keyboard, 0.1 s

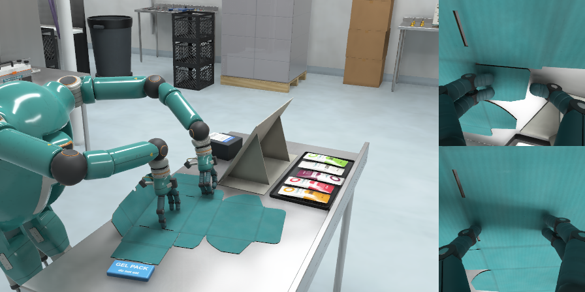R -157 777 1320, 14 99 -2, 23 -2 97, 96, tips 0 -57 146, 12 56 146, -12 56 147. L -17 794 1517, 21 96 -18, 26 12 96, 48, tips 0 33 129, 12 -32 131, -12 -32 131. Base. Camera 797, 0 37 93, 100 -1 0

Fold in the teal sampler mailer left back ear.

R> x3 L> a1 s3 x1
